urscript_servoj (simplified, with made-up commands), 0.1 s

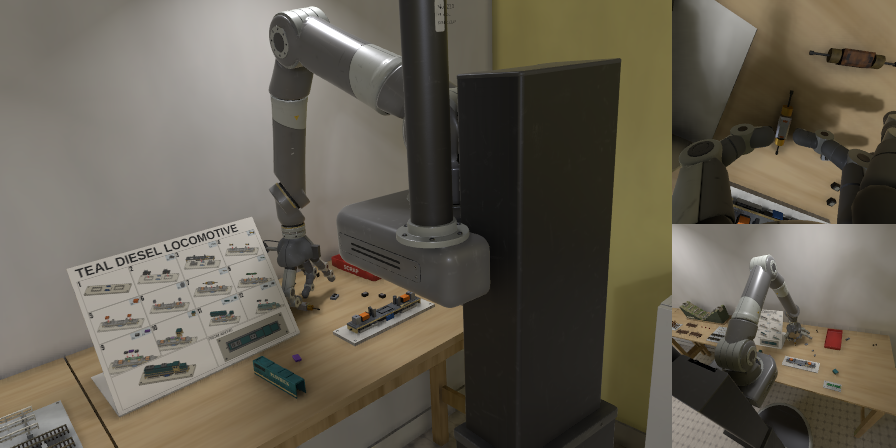R joints -9 59 -8 100 11 26 37, 593 23 27, 0 0 -100, 56 -83 0, 22, tips 0 -24 158, 30 124 157, 0 21 160, -30 124 157. Torso joints 962. Base. Camera -531 580 596, 82 -50 -29, -54 -84 -9
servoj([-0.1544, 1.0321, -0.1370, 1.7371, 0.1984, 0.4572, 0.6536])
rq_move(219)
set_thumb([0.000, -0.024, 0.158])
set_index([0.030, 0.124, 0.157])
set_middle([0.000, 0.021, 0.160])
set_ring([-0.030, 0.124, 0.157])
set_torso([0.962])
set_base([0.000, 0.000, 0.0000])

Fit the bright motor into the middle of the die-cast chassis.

servoj([-0.1512, 1.0487, -0.1337, 1.7279, 0.2024, 0.4471, 0.6539])
rq_move(231)
set_thumb([0.000, -0.020, 0.158])
set_index([0.030, 0.125, 0.157])
set_middle([0.000, 0.016, 0.160])
set_ring([-0.030, 0.125, 0.157])
set_base([0.000, 0.000, 0.0004])
